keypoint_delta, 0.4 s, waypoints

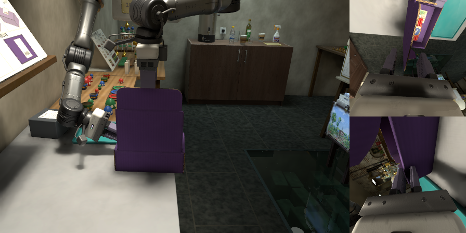R -179 444 897, 91 42 -1, -42 91 0, 14. L -62 212 768, 0 100 9, 1 -9 100, 48. Base. Camera 1340, 1 38 92, 100 -4 0

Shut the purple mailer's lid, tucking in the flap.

R500507500498504500502496500 L500500500501501500501500500 B500500500
